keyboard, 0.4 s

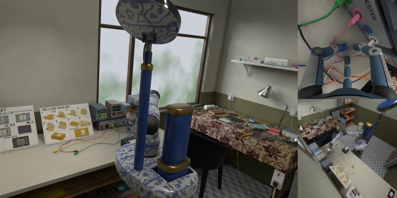R -118 765 1895, -18 91 37, 59 -20 78, 34, tips 0 -25 146, 21 12 146, -22 12 146. Base. Camera 818, 2 26 97, 100 -9 0

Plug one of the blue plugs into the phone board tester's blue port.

> a1 r4 w1 k11 l5
